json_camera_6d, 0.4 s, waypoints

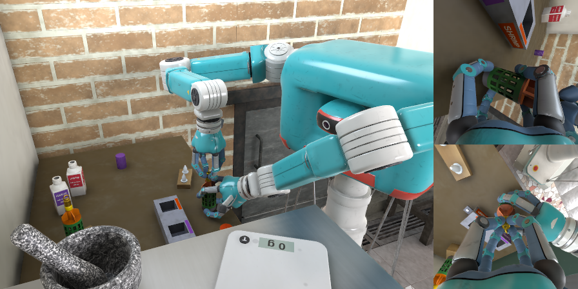R -21 74 876, -2 89 46, 46 42 -79, 8, tips 0 -10 122, 11 0 122, 0 12 123, -11 0 123. L -24 146 917, -73 29 62, -68 -34 -65, 48, tips 0 29 123, 35 0 123, 0 -33 123, -25 0 123. Base. Camera 587, 0 -89 -46
{"right": {"position": [-0.021, 0.074, 0.876], "rotation": [0.889, -0.198, 0.413, 0.458, 0.415, -0.786], "gripper": 0.008, "thumb": [0.000, -0.010, 0.122], "index": [0.011, 0.000, 0.122], "middle": [0.000, 0.012, 0.123], "ring": [-0.011, 0.000, 0.123]}, "left": {"position": [-0.024, 0.146, 0.917], "rotation": [-0.021, 0.896, -0.444, -0.679, -0.339, -0.651], "gripper": 0.048, "thumb": [0.000, 0.029, 0.123], "index": [0.035, 0.000, 0.123], "middle": [0.000, -0.033, 0.123], "ring": [-0.025, 0.000, 0.123]}, "base": [0.000, 0.000, 0.000]}

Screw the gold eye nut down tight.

{"right": {"position": [-0.021, 0.074, 0.876], "rotation": [0.982, -0.070, 0.174, 0.187, 0.452, -0.872], "gripper": 0.000, "thumb": [0.000, 0.004, 0.114], "index": [-0.009, 0.000, 0.110], "middle": [0.000, -0.009, 0.110], "ring": [0.010, 0.000, 0.110]}, "left": {"position": [-0.023, 0.146, 0.917], "rotation": [-0.023, 0.895, -0.446, -0.676, -0.342, -0.653], "gripper": 0.029, "thumb": [0.000, 0.008, 0.114], "index": [0.005, 0.000, 0.111], "middle": [-0.001, -0.003, 0.110], "ring": [0.003, 0.000, 0.108]}, "base": [0.000, 0.000, 0.000]}
